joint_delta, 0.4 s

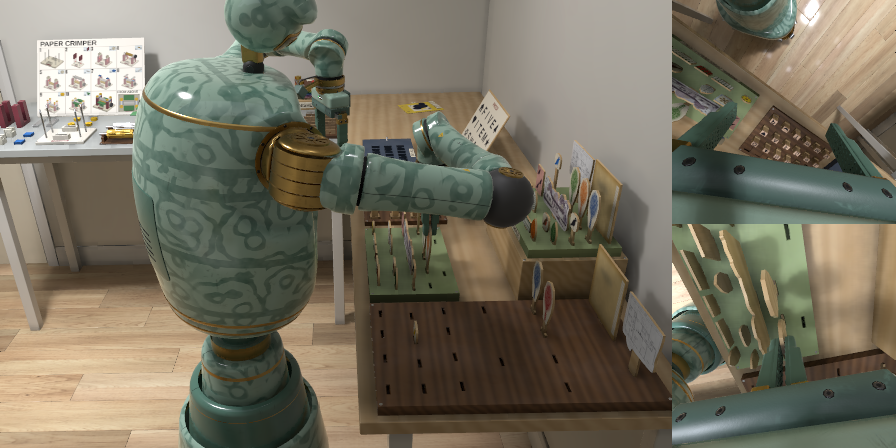R joints 87 27 -87 113 -137 112 -17, 410 -74 105, 0 0 -100, 91 -42 0, 5. L joints 113 61 -90 141 -113 113 -137, 320 222 220, 0 0 -100, 0 100 0, 110. Torso joints 307. Base. Camera -249 -1078 748, 36 81 -47, 91 -42 -2

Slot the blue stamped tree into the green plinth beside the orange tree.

R533500515506526525492502 B500500500
